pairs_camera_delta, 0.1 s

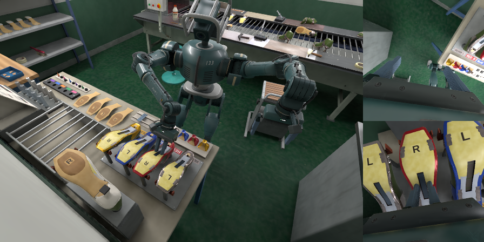R -101 136 804, -29 90 32, -85 -40 34, 20. L 323 54 641, -3 69 72, -94 -27 22, 110. Base. Camera 1620, 3 -69 -72

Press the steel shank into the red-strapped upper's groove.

R: position x=+4 y=-14 z=-3 grip=+7 | L: position x=+0 y=+0 z=+0 | base forward=+0 left=+0 turn_left=+0.0
